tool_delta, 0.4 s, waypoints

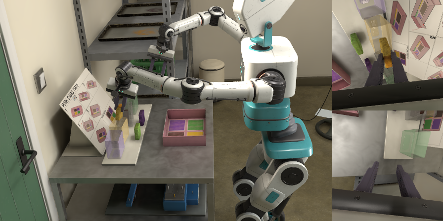R -117 832 1968, -29 96 0, -95 -29 14, 46. L -270 825 1641, -24 87 44, -94 -32 13, 19. Base. Camera 1003, -3 46 89, 100 7 0

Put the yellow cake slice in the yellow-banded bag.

R500500500 L518499509503498507499 B500500500
